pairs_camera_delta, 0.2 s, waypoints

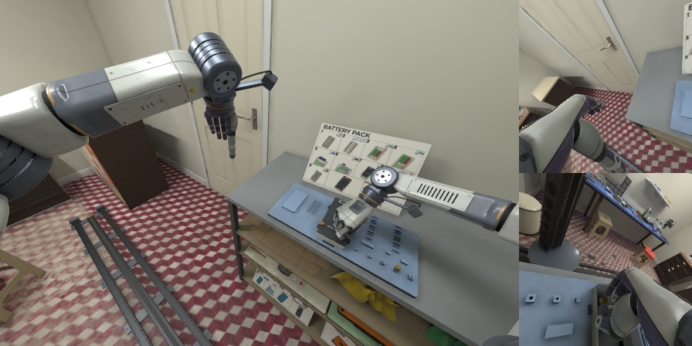R 295 213 588, -1 81 59, -90 25 -35, 7, tips 18 31 107, 18 63 108, 6 43 74, -10 40 66, -21 39 59. L -83 -82 490, 0 81 58, 23 57 -79, 96, tips 15 12 123, 21 -106 124, 4 -106 125, -13 -107 122, -28 -104 102. Base. Camera 560, 0 -81 -58

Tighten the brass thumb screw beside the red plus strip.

R: position x=+0 y=+2 z=+0 rotation rx=-0.5 ry=-5.8 rz=-4.7 grip=+1 thumb thumb_x=+0 thumb_y=+0 thumb_z=+0 index index_x=+0 index_y=+0 index_z=+0 middle middle_x=+0 middle_y=+0 middle_z=+0 ring ring_x=+0 ring_y=+0 ring_z=+0 little little_x=+0 little_y=+0 little_z=+0 | L: position x=+0 y=+0 z=-1 rotation rx=+0.0 ry=+0.0 rz=+0.0
